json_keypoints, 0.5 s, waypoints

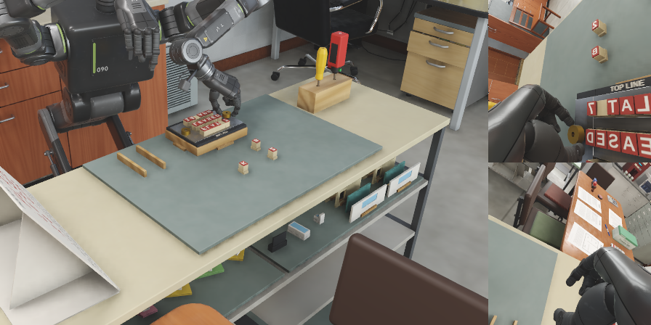R 609 -103 323, 0 0 -100, 100 0 0, 21, tips 15 22 124, 15 72 126, 6 43 74, -10 40 66, -22 39 60. L 473 195 67, -24 23 -94, -69 -73 0, 15, tips 15 -26 125, 15 -67 126, 7 -44 74, -10 -40 66, -21 -39 59. Base. Camera 1717 -582 793, -71 48 -52, 54 84 4
{"right": {"points": [609.0, -102.5, 442.8, 588.1, -102.8, 322.8, 629.2, -102.5, 322.7], "thumb": [15.0, 21.5, 124.1], "index": [15.0, 71.9, 125.7], "middle": [6.1, 43.4, 74.3], "ring": [-9.5, 40.3, 66.1], "little": [-21.6, 38.9, 59.7]}, "left": {"points": [502.3, 167.2, 180.1, 461.2, 182.7, 67.1, 485.2, 208.1, 67.3], "thumb": [14.7, -25.6, 124.6], "index": [14.9, -67.3, 125.8], "middle": [6.6, -43.7, 74.0], "ring": [-9.9, -40.1, 65.7], "little": [-21.2, -39.1, 59.3]}, "base": [0.0, 0.0, 0.000]}

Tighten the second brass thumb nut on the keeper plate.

{"right": {"points": [609.4, -102.4, 442.6, 588.1, -102.7, 322.6, 629.8, -102.5, 322.5], "thumb": [15.1, 21.2, 124.1], "index": [14.8, 72.0, 125.7], "middle": [5.7, 43.8, 73.6], "little": [-21.4, 38.9, 59.8]}, "left": {"points": [497.3, 162.0, 179.4, 465.0, 188.6, 66.5, 480.9, 200.7, 66.5], "thumb": [16.3, -44.7, 119.4], "index": [17.5, -47.1, 119.6], "middle": [6.6, -43.7, 71.1], "ring": [-9.9, -40.1, 62.7], "little": [-21.2, -39.1, 57.3]}}
